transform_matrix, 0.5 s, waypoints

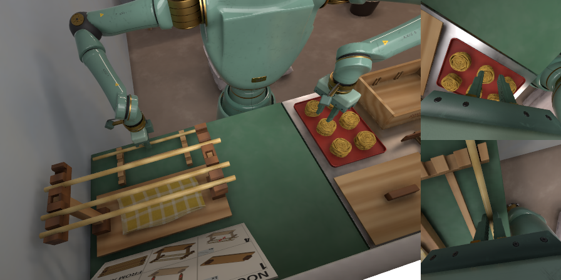R 346 -460 22, 0 -1 -100, -99 -14 0, 11. L 406 149 117, 2 -1 -100, -90 -43 -1, 30. Base. Camera 825 -229 731, -54 0 -84, 13 99 -9
right matrix: 0.145 -0.989 -0.001 0.346 -0.989 -0.145 -0.005 -0.460 0.005 0.001 -1.000 0.022; gripper: 0.011
left matrix: 0.430 -0.902 0.019 0.406 -0.903 -0.430 -0.010 0.149 0.017 -0.013 -1.000 0.117; gripper: 0.030
base: 0.000 0.000 0.000

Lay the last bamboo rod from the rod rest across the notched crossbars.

right matrix: 0.144 -0.990 -0.001 0.402 -0.989 -0.144 -0.012 -0.451 0.012 0.002 -1.000 0.184; gripper: 0.000
left matrix: 0.430 -0.903 0.019 0.407 -0.903 -0.430 -0.010 0.149 0.017 -0.013 -1.000 0.117
